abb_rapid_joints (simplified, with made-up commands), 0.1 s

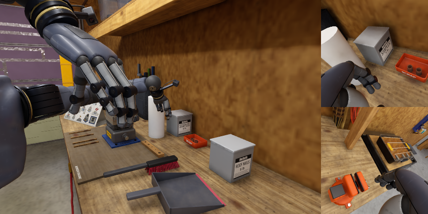R joints 126 8 -83 97 -90 97 -91, 435 73 405, 0 0 -100, 100 0 0, 96, tips 15 -12 123, 21 106 124, 4 106 125, -13 107 122, -28 104 102. L joints 106 110 -95 101 48 -92 98, 309 729 209, 25 7 -96, 29 -96 0, 28, tips 15 -26 124, 23 -69 125, 6 -68 125, -10 -40 66, -21 -39 59. Torso joints 720. Base. Camera 639 -158 482, -38 90 -23, 92 39 1
T_ROB_R: MoveAbsJ [126.0,7.8,-82.9,97.3,-90.0,96.9,-90.5], v10, fine, tool0;
T_ROB_R: g_MoveTo 96.0;
T_ROB_R: Set_thumb [14.9,-12.0,123.1];
T_ROB_R: Set_index [21.1,105.6,124.2];
T_ROB_R: Set_middle [3.9,106.3,125.3];
T_ROB_R: Set_ring [-12.6,106.7,121.6];
T_ROB_R: Set_little [-28.2,104.4,102.2];
T_ROB_L: MoveAbsJ [106.4,110.2,-94.5,101.1,48.0,-91.7,98.0], v10, fine, tool0;
T_ROB_L: g_MoveTo 27.7;
T_ROB_L: Set_thumb [14.8,-25.8,124.1];
T_ROB_L: Set_index [23.4,-68.7,125.5];
T_ROB_L: Set_middle [6.4,-68.2,124.9];
T_ROB_L: Set_ring [-9.8,-40.1,66.2];
T_ROB_L: Set_little [-21.3,-38.7,59.3];
Set_torso [720.0];
Set_base [0.0,0.0,0.0];

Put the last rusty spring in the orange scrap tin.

Stop;
